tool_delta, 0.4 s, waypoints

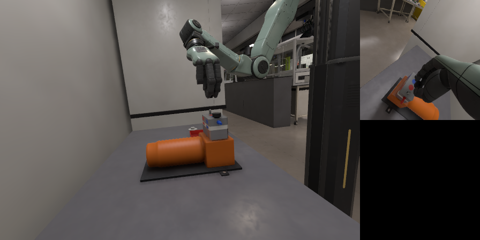R 99 22 556, -1 100 0, 16 0 -99, 17, tips 19 38 148, 31 74 150, 8 74 149, -14 52 67. Camera 260, -2 19 98, 100 10 0

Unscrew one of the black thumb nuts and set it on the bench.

R506581517501501540485t502522492i498487495m500491496r500500500
